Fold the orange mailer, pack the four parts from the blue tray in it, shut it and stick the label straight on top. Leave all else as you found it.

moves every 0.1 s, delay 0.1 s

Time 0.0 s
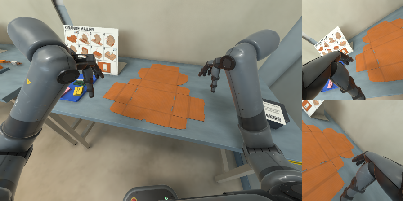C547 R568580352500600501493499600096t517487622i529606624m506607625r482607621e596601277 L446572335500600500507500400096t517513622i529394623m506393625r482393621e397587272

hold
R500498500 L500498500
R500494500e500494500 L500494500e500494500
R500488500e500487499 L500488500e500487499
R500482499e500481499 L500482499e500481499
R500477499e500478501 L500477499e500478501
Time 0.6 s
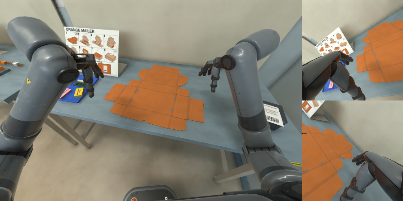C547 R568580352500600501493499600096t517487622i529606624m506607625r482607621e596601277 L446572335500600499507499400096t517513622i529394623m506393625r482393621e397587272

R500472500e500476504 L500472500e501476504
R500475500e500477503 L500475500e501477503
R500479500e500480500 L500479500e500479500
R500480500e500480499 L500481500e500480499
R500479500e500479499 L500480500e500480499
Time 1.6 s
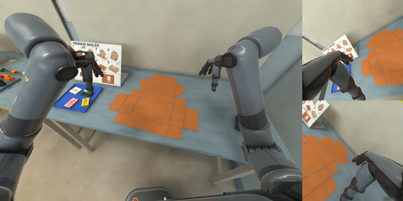C547 R568578352500600501493499600096t517487622i529606623m506607625r482607621e596601278 L446570335500600500507500400096t517513622i529394623m506393625r482393621e397588273

R500479499e500479499 L500479499e500479499
R500479499e500479500 L500479500e500479499
R500479500e500479500 L500480500e500479499
R500483500e500481497 L500483500e499481497
R500490500e500487496 L500489500e499486496
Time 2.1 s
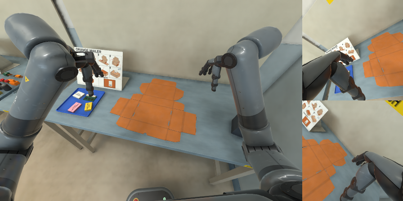C547 R568579352500600501493499600096t517487622i529606623m506607625r482607621e596601278 L446571335500600499507499400096t517513622i529394623m506393625r482393621e397587272

R500496500e500494498
hold
hold
hold
hold
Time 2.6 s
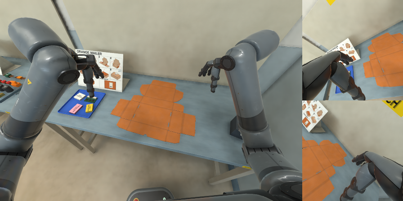C547 R568580352500600501493499600096t517487622i529606623m506607625r482607621e596601277 L446572335500600499507499400096t517513622i529394623m506393625r482393621e397587272

hold
B500500495
B500500487
B501500477
B501500468
R502500500 B501500460
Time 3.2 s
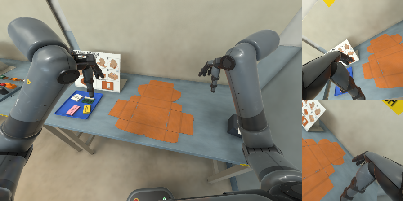C547 R568580352500600501493499600096t517487622i529606623m506607625r482607621e597601276 L446572335500600500507500400096t517513622i529394623m506393625r482393621e398587273

R502500499 B501500452
L501499500 B502500446
B502500439
R501500500 L501500500 B502500434
L501500500 B502500428
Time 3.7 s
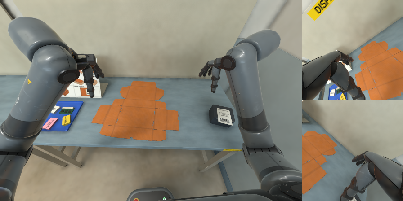C547 R569580352500600501493499600096t517487622i529606623m506607625r482607621e596601277 L446572335500600500507500400096t517513622i529394623m506393625r482393621e397587272

B503500424
B503500421
L501500500 B502500419
B502500417
B503500417
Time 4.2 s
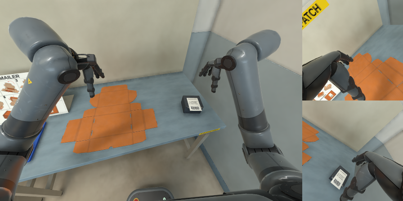C547 R569580352500600501493499600096t517487622i529606623m506607625r482607621e598601274 L447572335500600499507499400096t517513622i529394623m506393625r482393621e399587275

B503500419
B502500421
B502500424
B502500428
B502500433
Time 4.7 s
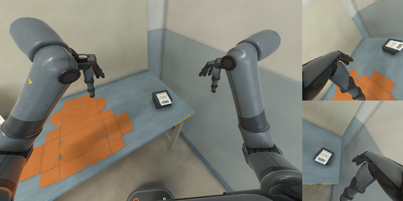C547 R569580352500600501493499600096t517487622i529606623m506607625r482607621e597601274 L447572335500600499507499400096t517513622i529394623m506393625r482393621e399587275

B502500439
B502500445
B502500452
L499499499 B501500460
R499499500 B501500469
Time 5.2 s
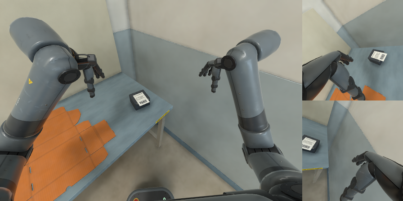C547 R569580352500600501493499600096t517487622i529606623m506607625r482607621e596601277 L447572335500600499507499400096t517513622i529394623m506393625r482393621e397587272

L498500499 B501500478
R498499500 B501500487
L498500500 B499500495
R498500500 B493500502
B484500507
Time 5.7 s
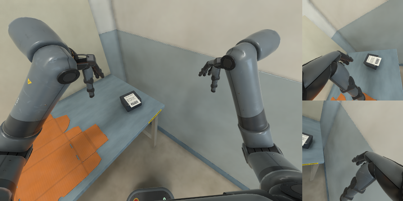C547 R568580352500600501493499600096t517487622i529606623m506607625r482607621e596601277 L446572335500600499507499400096t517513622i529394623m506393625r482393621e397587272

B473500511
B463499514
B453499516
B446499518
B440499518
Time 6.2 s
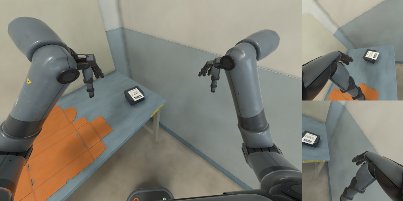C547 R568580352500600501493499600096t517487622i529606623m506607625r482607621e596601274 L446572335500600499507499400096t517513622i529394623m506393625r482393621e397587267

B436499521
L500499498 B434499521
B434498522
L500500499 B436498521
B438499519
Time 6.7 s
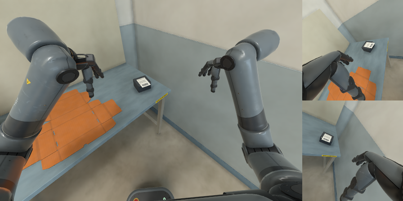C547 R568580352500600501493499600096t517487622i529606623m506607625r482607621e596601277 L446572335500600500507500400096t517513622i529394623m506393625r482393621e397587272

B444499515
B452499515
B460499513
B469500509
B479500505
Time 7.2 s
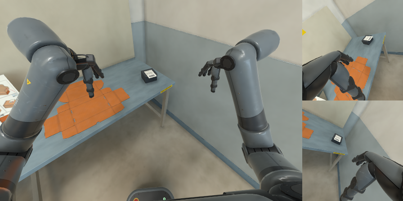C547 R568580353500600501493499600096t517487622i529606623m506607625r482607621e595601278 L446572335500600500507500400096t517513622i529394623m506393625r482393621e397588273

hold
B501500506
B509500517
B517500532
R497500502 B524501545
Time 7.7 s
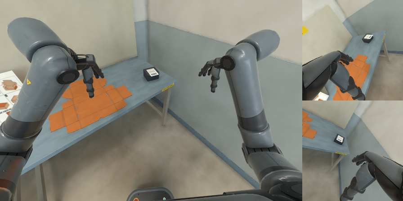C547 R568580352500600501493499600096t517487622i529606623m506607625r482607621e594601280 L446572335500600500507500400096t517513622i529394623m506393625r482393621e395587272

L497501501 B530501556
L497501501 B535502564
R498501502 B538502570
B540503574
B542503576
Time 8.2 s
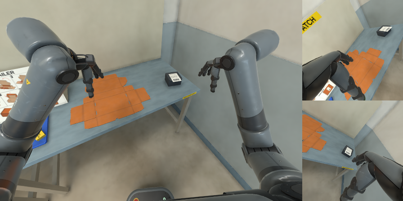C547 R568580352500600501493499600096t517487622i529606623m506607625r482607621e595601277 L446572335500600500507500400096t517513622i529394623m506393625r482393621e397587271

B541503574
B538503569
R500499499 B534502563
B530502553
B525501542
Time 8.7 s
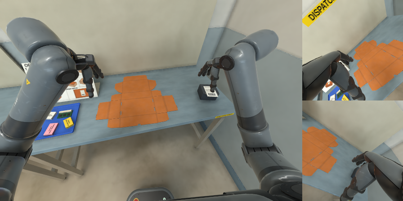C547 R568580352500600500493500600096t517487622i529606623m506607625r482607621e594601280 L446572335500600499507499400096t517513622i529394623m506393625r482393621e396587270

B518501531
R502499498 B510501517
L502499498
R502499496 L503498497
hold
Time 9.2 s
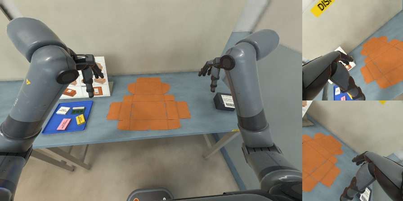C547 R568580352500600500493500600096t517487622i529606623m506607625r482607621e596601276 L446572335501600499507499400096t517513622i529394623m506393625r482393621e397587271

hold
hold
hold
L499500500
hold
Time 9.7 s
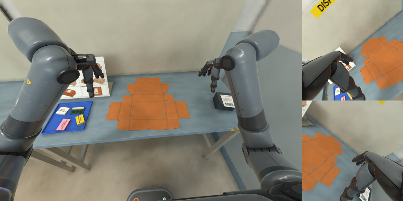C547 R568580352500600501493499600096t517487622i529606623m506607625r482607621e596601277 L446572335500600499507499400096t517513622i529394623m506393625r482393621e397587272

R501499499
hold
R499504503500499499500e504499498 L499505504500501500500t500496501i500504501m500504500r500505500e496498497 B500500500
R498514509499497498500e514494492 L498516513499504502500t500491502i499509501m500510500r501510500e487491491
R497524514499495498500e522489489 L497526522499506503500t500490501i499511501m500512500r501512500e481485487
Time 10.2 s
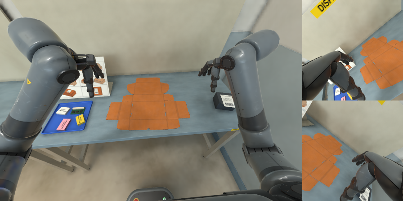C547 R568581353501600501492499600096t517487622i529606623m506607625r482607621e598600276 L446573336500600499506499400096t517510623i529397624m506395625r482396621e395586270

R497530519499493497500e517491491 L495534528499508503500t500488500i499512500m500512500r501512500e486489489
R496534521498492497500e505498496 L495538531498509503500t500488500i499512500m500512500r501512500e496499494
R496535522498492497500 L495540533498509503500t500488500i499511500m500512500r501512500
R496536523499492496500 L495541534499509504500t500486500i499512500m500512500r501512500
R496535522499492496500 L495541533499509504500t500497500i500501500m500501500r500505500e510511505
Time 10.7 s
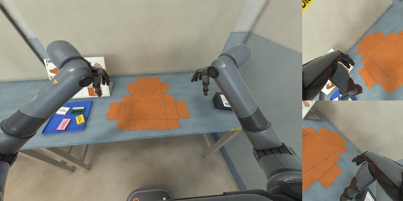C547 R567597363507600497480504598096t517487622i529606623m506607625r482607621e602598274 L444591350494600496492495400063t517494624i527415625m506414625r484414621e392584268

R496534521499492496500 L495539532499509504500t500489499i500505499m500502499r500504500e512511508
R496535521499492496500 L496539532499510504500t500499500i500504500m500504500r500503500
R495535522499492496500 L496540533499510504500t500497500m500505500
R495535522499492496500 L495540533499509503500t500501500i500500501m500501500
R496535522499492497500 L495540533499509504500t500489499i500505500m500501500
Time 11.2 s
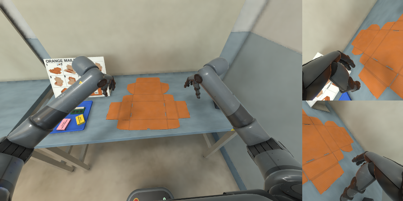C547 R565615374515599496466509594096t517487622i529606623m506607625r482607621e599598278 L441612368485599494475491404046t517484623i526423625m506421624r485422621e398587273

R496535522499492497500 L496540532499510504500t499500500i500501500
R495534522499492496500 L496540532499510504500t500502500m500502500
R495535521499492496500 L496540532499509504500
R495536519499493497500 L497540530500509503500t500502500i500499500
R496539515500494497500 L498543524500508503500
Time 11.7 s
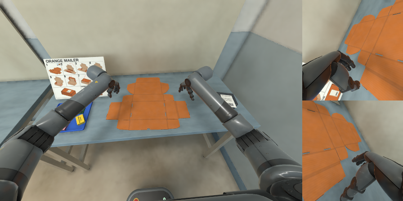C547 R563635386523597495454515587096t517487622i529606623m506607625r482607621e592597285 L437634385477597493460484410043t517483623i526424625m506423624r485423621e409587283

R496537510500495498500 L499541516500505503500
R497531502 L501532505
R498521498 L503521499501501500500
R498511497 L502511498
hold
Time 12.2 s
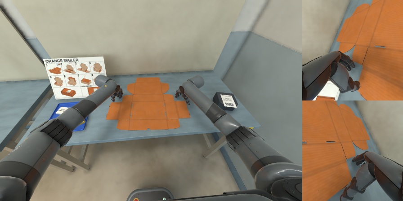C547 R562653390526596496448518584096t517487622i529606623m506607625r482607621e585599287 L437654392474596494453482413044t517483623i526424625m506423624r485423621e420589288

L500500500
hold
R501500499 L500500499
R501502497 L500502497
R501504496 L499503495
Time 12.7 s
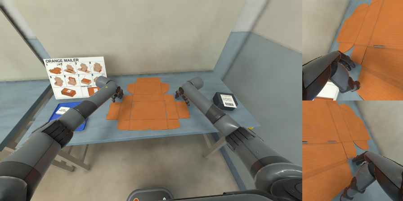C547 R561653390526596496448517584096t517487622i529606623m506607625r482607621e586600286 L437654391474596495453483413044t517483623i526424625m506423624r485423621e419590288

R500505496 L499504495
R500505495 L499505495
R501504495 L500504494
R501504492 L499504489
R500504484500499499500 L498504479500499500500
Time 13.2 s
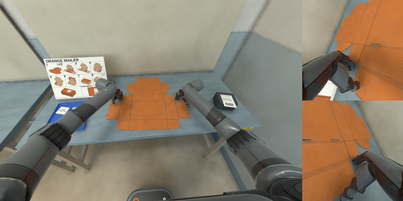C547 R562655388526596496448517584096t517487622i529607623m506607625r482607621e587601285 L437656389474596495453483413044t517483623i526424625m506423624r485423621e418591286

R499504476499498499500 L496503469500498500500
R499503471499497500500i500498501 L496503461499497500500
R499503470499497500500 L497502459499497500500
R499503470498497499500i500497501 L497502460499497500500
R499503472498497499500m500499500 L497501463
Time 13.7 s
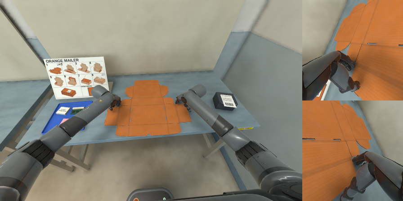C547 R561656375526597499445516582096t517487622i529608623m506608624r482607621e595606272 L435657371474597495457484411044t517483623i526423625m506423624r485423621e403598268

R499503477 L498501468499498500500
R500504483i500496501 L499501477
R501504491498499499500i500496502 L499501489i500500499
Ri499495502
hold
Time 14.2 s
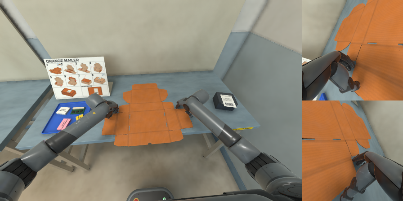C547 R561656367526596500443516581096t517487622i529608622m506607624r482607621e598607267 L435657359475597494459484410044t517483623i526423625m506423624r485423621e399599260

Ri499494502 L501501501
hold
B499500500
Li500500501 B497500500
Ri499494502 B495500500
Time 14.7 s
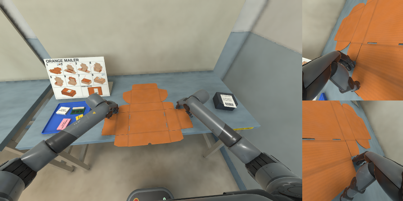C547 R561656367526597500443516581096t517487622i529608623m506607624r482607621e598607266 L435657358475596494459483410044t517483623i526423624m506423624r485423621e399599260

B494500500
Ri499493502 B493500500
B492500500
R500504498i499493502 B491500500
B490500500
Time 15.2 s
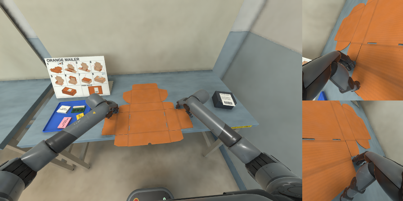C547 R561656367526597500443516581096t517487622i529607623m506607624r482607621e598607267 L435657359475597494459483410044t517483623i526423625m506423624r485423621e399599260

B490500501
B490500501
Ri499493502 B490500501
Ri499492502 B490500500
Ri499491502 B491500500
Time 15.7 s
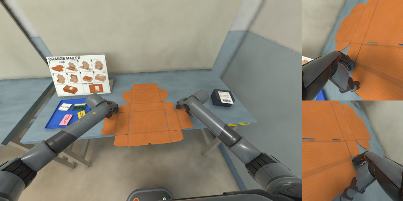C547 R561655367526597500443516581096t517487622i529605623m506607624r482607621e598607266 L435657359475597494459483410044t517483623i526423625m506423624r485423621e399599259

Ri499490503 Li500501500 B492500500
Ri499489503 B493500500
Ri499489503 B495500500
Ri499491502 B496500500
hold
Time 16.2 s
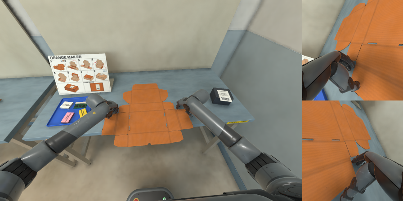C547 R560655367526597500443515581096t517487622i528600625m506607624r482607621e598607267 L435657359475597494459483410044t517483623i526423625m506423624r485423621e399599260

Ri499494501
Ri500495501 B498500499
B496500499
B494500499
B492500500
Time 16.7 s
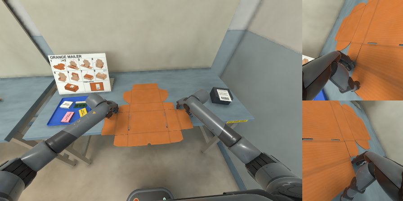C547 R560655367526597500443515581096t517487622i528600625m506607624r482607621e598607266 L435657359475597494459483410044t517483623i526424625m506423624r485423621e399599260

B491500500
B491500500
B491500500
B492500501
Li500500499 B494500501
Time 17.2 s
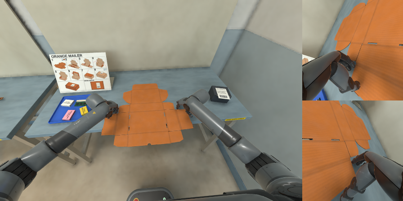C547 R560655367526597500443515581096t517487622i528600625m506607624r482607621e598607267 L435657359475597494459483410044t517483623i526424625m506423624r485423621e399599260

hold
Ri500495501
hold
Li500499501
hold
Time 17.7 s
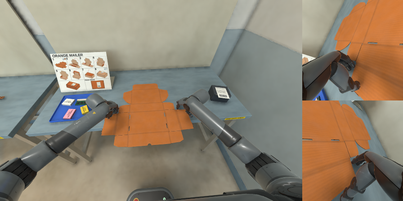C547 R560655367526597500443515581096t517487622i528598626m506607624r482607621e598607267 L435657358475597493459483410044t517483623i526424624m506423624r485423621e399599260

hold
hold
R500501501500500500500
Le508510497
Le518521493
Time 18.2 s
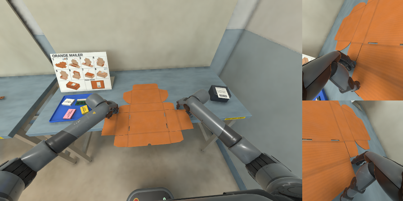C547 R560655367525597501443515581096t517487622i528596626m506607624r482607621e598607266 L435657358475596494459483410044t517483623i526424625m506423624r485423621e400601259

Le525525491
Li500498500e528524492
Le530523494
Ri500499500 L501500500e532521495
Le534519496
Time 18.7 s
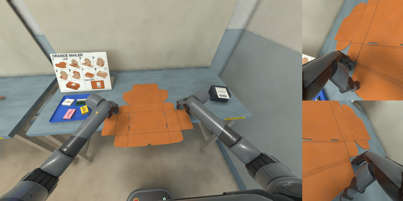C547 R560655367526597500443515581096t517487622i528596626m506607624r482607621e598607266 L435657358475597494459483410044t517483623i526423625m506423624r485423621e415614255

Ri500499500 L500501500e529514498
Ri500500501 Li500501500e515507499
hold
Ri500501500
Ri500503499
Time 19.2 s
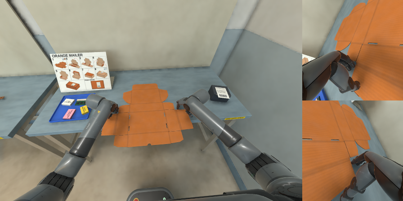C547 R560655367526597500443515581096t517487622i528597626m506607624r482607621e598607266 L435657358475597494459483410044t517483623i526422625m506423624r485423621e423617255

Ri500504498 Li500502500
R498493501i501505498 L500492501
R494478503499499501500i500503499 L501477502500500500500
R481474502500497503500i500504499 L506470494503502496500
R463485496500494505500i500504499 L515476479507505492500i500499500
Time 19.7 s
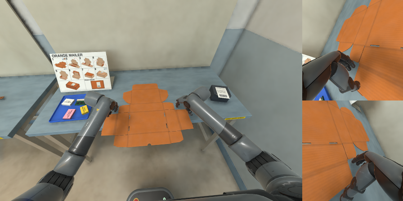C547 R558649367524597500442515580096t517487622i529601624m506607624r482607621e598606267 L435650358475597495459485410044t517483623i526424625m506423624r485423621e422617255

R451497491499492506500i500504499 L520486467510507489500
R447500490499491507500 L522492463511507487500
R448502491499491508500 L523497463511507487500
R449504492499491508500 L524500463511508487500
R449504492499491508500 L524500463511508487500
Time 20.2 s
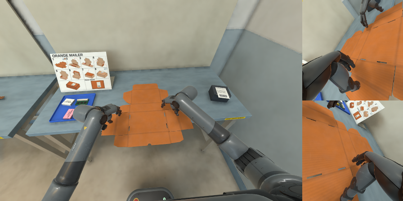C547 R531648363512599501429508570096t517487622i529606623m506607624r482607621e591609271 L447644342497599516447512416044t517483623i526423625m506423624r485423621e423622234

R448503491499491508500 L524500463511507487500
R453509492500492507500 L523500464510507487500e508494450
R460520493500493506500 L523500464510508487500e505489453
R474528495500496504500 L523500464511508487500e499485454
R489528498 L523500464511508487500
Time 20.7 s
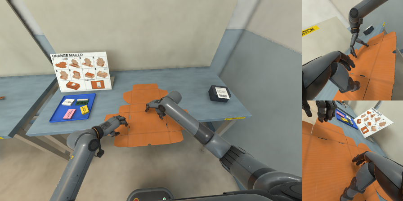C547 R505657359500600501418499558096t517487622i529606623m506607624r482607621e579613274 L462644320526590536442544431044t517483623i526423625m506423624r485423621e426618201

R499521500 L525504464510508487500
R503517498498500499500 L528512465510507488500
Rm500502501 L529523474507505491500e494487482
Rm500501502 L527535485503503495500e504498494
R502516499m500502502 L524537492501502497500e507504501
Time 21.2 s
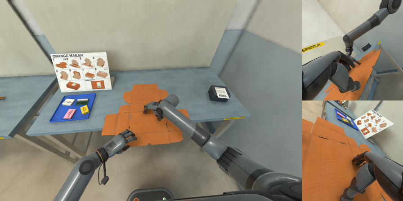C547 R504658361498600503419496558096t516486621i529606623m506606623r482607621e578613275 L476649306544577546445563445044t517483623i526423625m506423624r485423621e422610189

Rt501502501 L518530496
L511519499
Rm500503501
Rm500504501
L499501502
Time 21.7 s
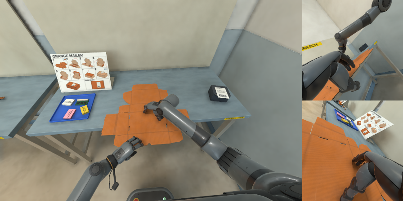C547 R504658361497600504419495558096t516486621i529606623m506605624r482607621e577613275 L483660303546576546446565446044t517483623i526423625m506423624r485423621e424612190

Rt501503501
Rm500505501 L499501508
R502517499t502503501 L498501516
R502517499m500505501 L497499522499500501500
Rt502503501 L497494523498500501500
R502517499m500506500 L499486519497500503500
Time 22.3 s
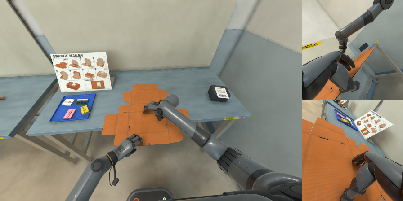C547 R504658361497600504419495558096t517486621i529606623m506606625r482607621e577613275 L482660309545577545445564446044t517483623i526423625m506423624r485423621e424615196

Rt502504501 L501479513495500505500
L501474513494500506500
L501473516494500507500t498495500e521511510
Rm500506500 L500475521494499507500
L499478525494499506500t498492500
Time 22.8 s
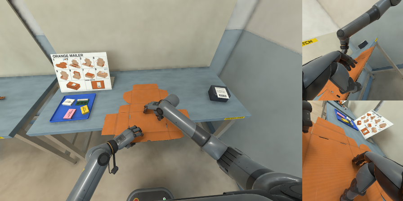C547 R504658361498600504419496558096t517487621i529606623m506607625r482607621e578613275 L483649315538584538440554441049t518488624i526423625m506423624r485423621e430618199

L498482528495500505500t498491500
L498487530496500504500
L498493532496500504500t499491499
Rt502504501 L498498533497500503500
L498504533498500503500t499491499
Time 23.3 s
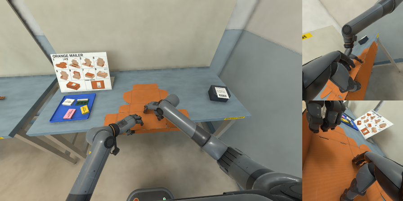C547 R504658361498600504419496558096t517487622i529606623m506607625r482607621e578613275 L481641329530591529436542436046t517485624i526423625m506423624r485423621e433624219

Rt502505501 L499509531498500503500t498492499
L499513528497500502500e492499528
L498516525497500502500e488498525
Rm500504500 L498514519
Rt501503500 L498509512
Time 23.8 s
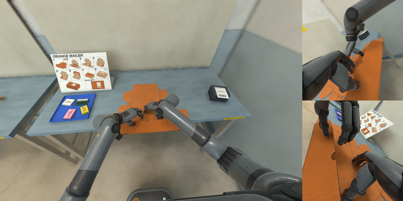C547 R504658361498600503418496558096t517489622i529606623m506608625r482607621e577613276 L481645341526593525434536434042t517481623i526423625m506423624r485423621e430625231

Rm500501500
Rt502504501m500500501
Rm500499501 Lt495495499
Rm500498501
Rm500498501 L500508506501501500500t494496500
Rt503505501m500497501
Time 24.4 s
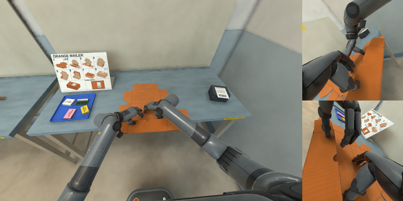C547 R504658361498600503419497558096t516488621i529606623m506610624r482607621e577613276 L481646342525594525434535433043t519482623i526423625m506423624r485423621e430625233

Lt494496500
Rm500496501 Lt494496499
Lt494496499
Rm500494502 Lt493496499
hold
Rm500493502
Rm500492502
Rm500491502
hold
Rm500490503
Rt503505502
Rm500489503 Lt493496499
